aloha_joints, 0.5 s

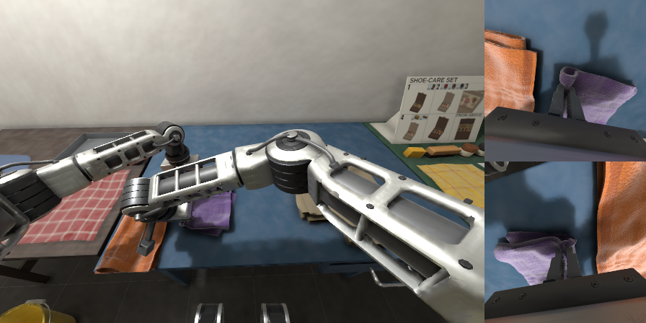R joints 77 -24 -108 71 -112 82 -82, 346 173 822, 27 -9 -96, -3 99 -10, 7. L joints 60 37 -72 83 -102 91 46, 455 180 821, -17 -10 -98, 5 -99 9, 8. Torso joints 412. Base. Head 0 45. Camera 121 0 1288, 71 0 -71, 0 -100 0
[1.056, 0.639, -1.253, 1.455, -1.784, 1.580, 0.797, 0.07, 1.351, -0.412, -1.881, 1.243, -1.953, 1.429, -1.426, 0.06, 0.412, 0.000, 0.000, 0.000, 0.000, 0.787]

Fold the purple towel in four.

[1.072, 0.617, -1.277, 1.450, -1.813, 1.608, 0.828, 0.29, 1.350, -0.365, -1.870, 1.311, -1.980, 1.377, -1.403, 0.29, 0.412, 0.000, 0.000, 0.000, 0.000, 0.786]
